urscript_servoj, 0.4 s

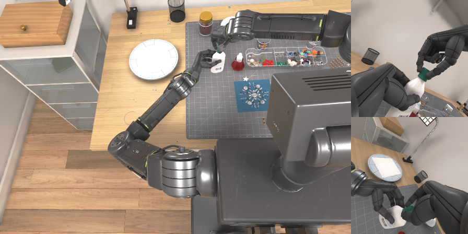R joints 106 10 -107 84 81 -50 48, 564 91 983, -1 -1 -100, 82 57 -1, 3, tips 13 27 104, 13 49 105, 6 37 58, -8 34 52, -18 33 47. L joints 27 45 -45 105 11 -5 115, 566 89 930, 26 -95 -17, -96 -23 -18, 19, tips 16 -22 104, 14 -54 105, 4 -53 105, -9 -51 102, -23 -48 91. Torso joints 677. Camera -48 174 1706, 42 9 -90, 1 -100 -9
servoj([1.8584, 0.1665, -1.8734, 1.4723, 1.4095, -0.8804, 0.8413]) # right
rq_move(244) # right
set_thumb([0.013, 0.027, 0.104]) # right
set_index([0.013, 0.049, 0.105]) # right
set_middle([0.006, 0.037, 0.058]) # right
set_ring([-0.008, 0.034, 0.052]) # right
set_little([-0.018, 0.033, 0.047]) # right
servoj([0.4762, 0.7871, -0.7903, 1.8281, 0.1920, -0.0924, 2.0060]) # left
rq_move(196) # left
set_thumb([0.016, -0.022, 0.104]) # left
set_index([0.014, -0.054, 0.105]) # left
set_middle([0.004, -0.053, 0.105]) # left
set_ring([-0.009, -0.051, 0.102]) # left
set_little([-0.023, -0.048, 0.091]) # left
set_torso([0.677])

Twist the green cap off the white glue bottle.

servoj([1.6278, 0.1793, -1.5720, 1.1754, 1.9053, -1.0191, -0.4940]) # right
rq_move(255) # right
set_thumb([0.013, 0.031, 0.103]) # right
set_index([0.014, 0.046, 0.103]) # right
set_middle([0.006, 0.037, 0.056]) # right
set_ring([-0.008, 0.034, 0.050]) # right
set_little([-0.018, 0.034, 0.045]) # right
servoj([0.9823, 0.8944, -1.3770, 1.5709, 0.2504, 0.3767, 2.2270]) # left
rq_move(244) # left
set_thumb([0.018, -0.059, 0.086]) # left
set_index([0.016, -0.031, 0.096]) # left
set_middle([0.004, -0.041, 0.100]) # left
set_ring([-0.009, -0.049, 0.101]) # left
set_little([-0.023, -0.047, 0.091]) # left
